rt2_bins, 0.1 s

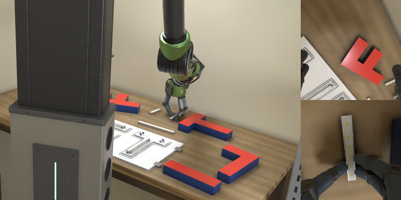R 587 -223 18, -2 -5 -100, -43 -90 5, 8, tips 0 -13 144, 12 13 146, -12 12 146. L 650 142 206, 16 -5 -99, 48 -87 12, 126, tips 0 75 145, 12 -74 147, -12 -74 147. Base. Camera -1185 -381 796, 92 14 -38, 18 -98 7

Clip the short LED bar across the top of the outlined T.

0 127 131 138 128 128 138 255 128 128 128 128 128 128 128 128 128 128 128 128 128 128 128 0 128 128 128 128 128 128 128 128 128 128 128 128
